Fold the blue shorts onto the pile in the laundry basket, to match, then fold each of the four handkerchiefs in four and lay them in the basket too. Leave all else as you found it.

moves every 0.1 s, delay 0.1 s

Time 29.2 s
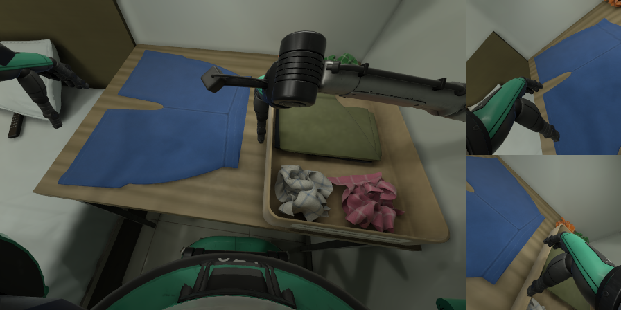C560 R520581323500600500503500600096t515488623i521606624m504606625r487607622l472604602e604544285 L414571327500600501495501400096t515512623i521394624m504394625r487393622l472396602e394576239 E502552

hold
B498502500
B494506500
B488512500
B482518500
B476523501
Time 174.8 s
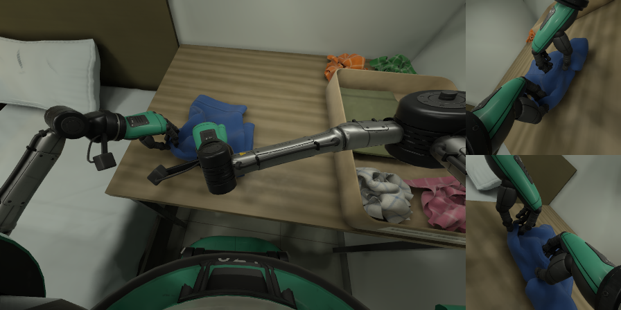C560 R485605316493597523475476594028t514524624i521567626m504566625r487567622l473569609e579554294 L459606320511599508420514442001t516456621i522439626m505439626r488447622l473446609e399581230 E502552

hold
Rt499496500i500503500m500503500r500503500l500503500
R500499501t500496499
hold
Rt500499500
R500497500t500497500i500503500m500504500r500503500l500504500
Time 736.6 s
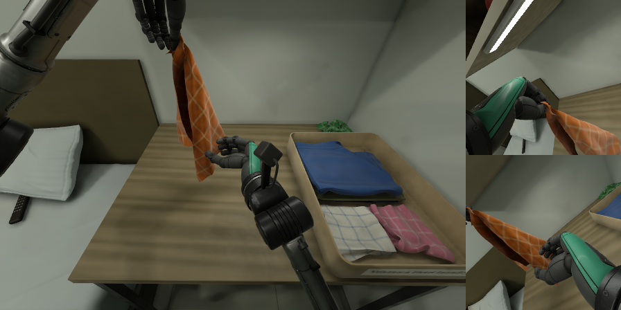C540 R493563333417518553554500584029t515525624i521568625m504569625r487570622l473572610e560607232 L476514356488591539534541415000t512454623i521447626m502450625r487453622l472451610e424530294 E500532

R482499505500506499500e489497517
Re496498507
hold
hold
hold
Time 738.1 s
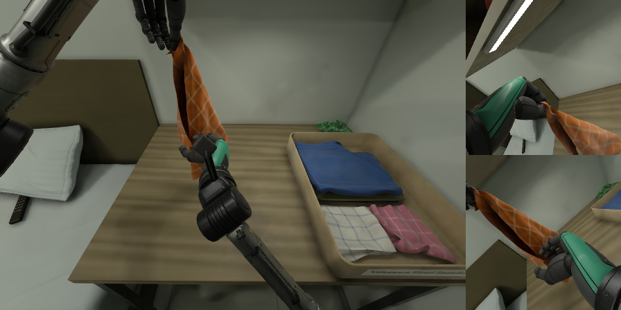C540 R479564338423520560561500579028t515525624i521568625m504569625r487569622l473571610e556604246 L476514356488591539534541415000t512454623i521447626m502450625r487453622l472451610e424530294 E500532

R492502506e500496512
R492501506e500495512
R492501506e500495512
R492502507e500495512
R493502506e500495512
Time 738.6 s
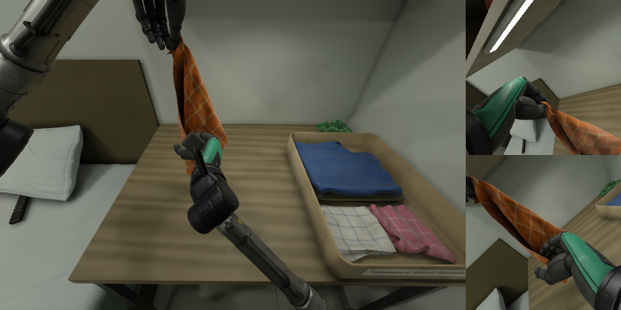C540 R474565341423520560561500579028t515525624i521568625m504569625r487569622l473571610e557602253 L476514356488591539534541415000t512454623i521447626m502450625r487453622l472451610e424530294 E500532

R495501504e500497507
Re500499503
hold
hold
hold
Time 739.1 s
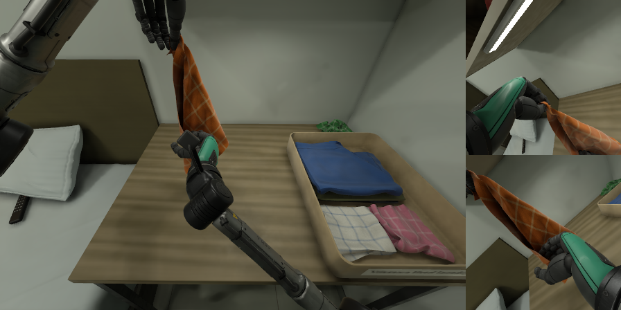C540 R472565343422520560561500579028t515525624i521568625m504569625r487569622l473571610e557601256 L476514356488591539534541415000t512454623i521447626m502450625r487453622l472451610e424530294 E500532

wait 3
R501500500i500499500r500497500l500496500e503498503
R502499501t500507498i500496499m500498499r500494500l500494500e506497507
Rt500502500i500497500m500498500r500498500l500499500e507496509
R502499501t500503500i500495500m500495500r500495500l500496500e507496509
R501499501t500501501l500496500e506495508
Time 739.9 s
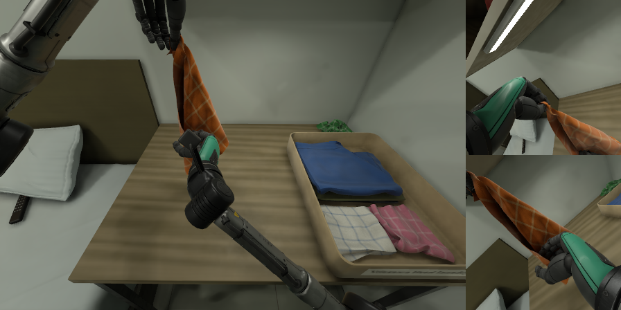C540 R473565343423520560561500579022t515529623i521566625m504567625r487564622l473567610e559600258 L476514356488591539534541415000t512454623i521447626m502450625r487453622l472451610e424530294 E500532

R501499501t500503500i500496500m500495500e506495508
R501499501t500503500m500496500e504497505
Rt500503500i500498500m500499500r500497500l500497500e501499502
Rt501512497i500493498m500498499r500496500l499496500
Rt500503500i500497500m500497500r500498500l500498500
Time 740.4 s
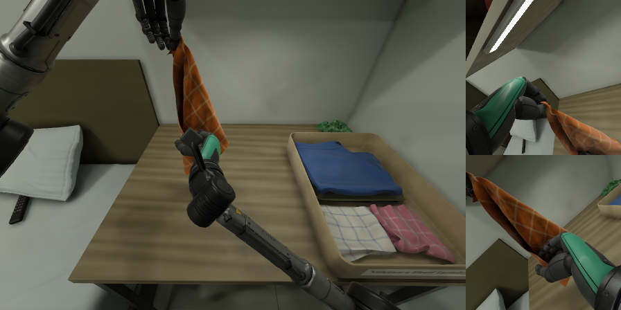C540 R473565344423520560561500579015t515532624i521561625m504561625r487561622l473563610e561598261 L476514356488591539534541415000t512454623i521447626m502450625r487453622l472451610e424530294 E500532

Rt500502500i500496500m500496500r500495500l500494500
Rt499499502i500498501m500496501r500495500l500494500
Rt499501501i500496500m500496500r500495500l500494500
Rt500503500i500495500m500495500r500494500l500494499
Rt500505500i500495500m500495500r500495500l500494499
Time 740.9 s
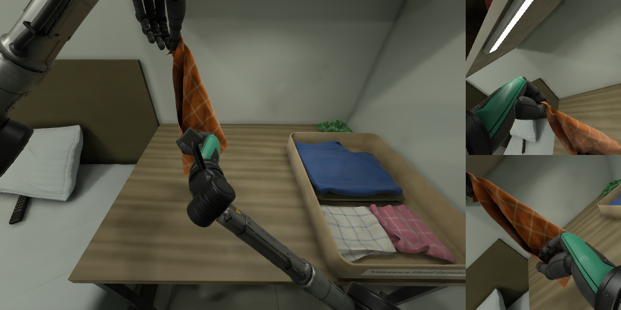C540 R473565344422520560561500579004t515536624i521555625m504557625r487554622l472555610e561598261 L476514356488591539534541415000t512454623i521447626m502450625r487453622l472451610e424530294 E500532

Rt500505500i500495500m500495500r500494500
Ri500495499m500495500l500498500
Rt500506500i500495499m500495500
Rt500507499i500495498m500495499
Rt501509497i499494498m500497498
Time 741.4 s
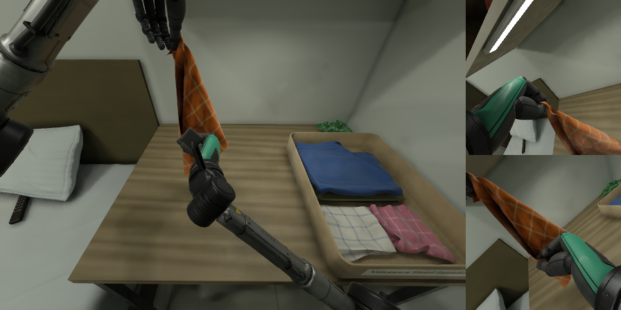C540 R473565344422520560561500579000t515539625i522551626m504550626r487547622l472549609e561598261 L476514356488591539534541415000t512454623i521447626m502450625r487453622l472451610e424530294 E500532

Rt503525490i498487495m501492496
Rt505538481i497480491m501489494
Rt506542478i497478489m501488494
Rm501488493
hold
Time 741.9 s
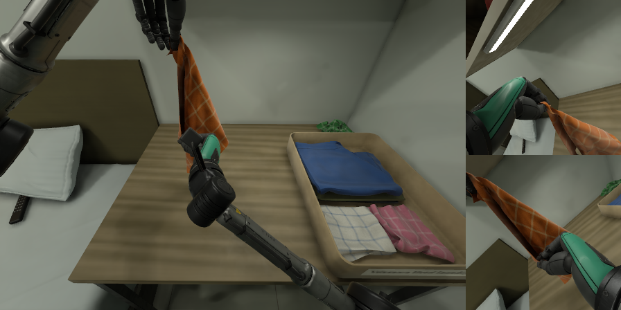C540 R473565344422520560561500579000t514542625i521549625m503548625r487547622l472549609e561598261 L476514356488591539534541415000t512454623i521447626m502450625r487453622l472451610e424530294 E500532

hold
hold
hold
hold
hold
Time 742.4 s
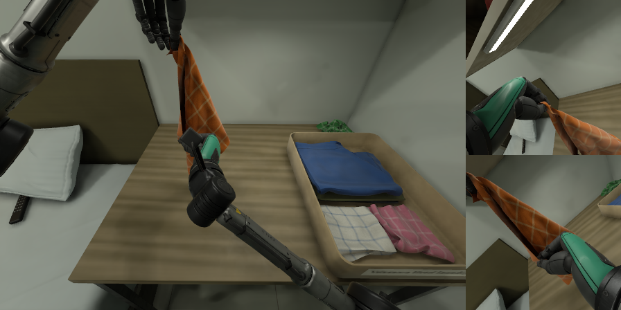C540 R473565344422520560561500579000t515542625i522550626m505547625r487547622l472549609e561598261 L476514356488591539534541415000t512454623i521447626m502450625r487453622l472451610e424530294 E500532

hold
hold
hold
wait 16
R513496498499495498500e522494507 L495501500500504500500
R525492497499490496500e541490509 L490503500499508499500
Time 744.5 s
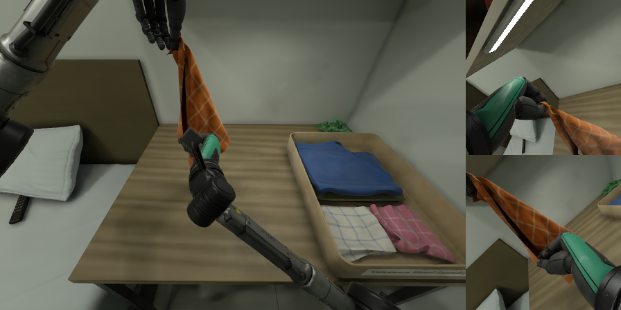C540 R473565344422520560561500579000t515543625i522550626m505547625r487547622l472549609e561598261 L476514356488591539534541415000t512454623i521447626m502450625r487453622l472451610e424530294 E500532

R532489496500488495500e548488507 L487505500498509499500
R531489495500488494500e547486504 L488505500498510499500
R530489495500487494500 L487505500499510499500
R529489497500487494500 L487504499499509498500
R524489501499490492500 L489507499498508499500
